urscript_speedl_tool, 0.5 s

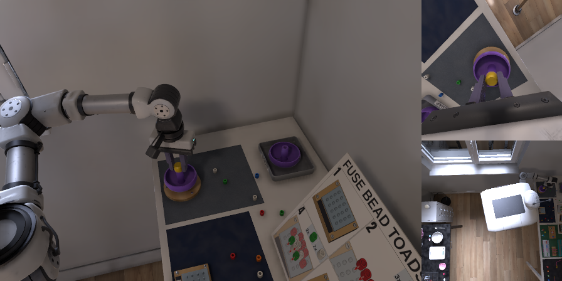R -143 674 623, 0 100 0, -98 0 22, 25. Base. Camera 764, -5 68 73, 100 8 0

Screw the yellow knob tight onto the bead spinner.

speedl(in_tool([0.001, 0.001, 0.001, -0.01, 0.00, 1.98]), a=5)
rq_move(255)
set_base([0.000, 0.000, 0.000])
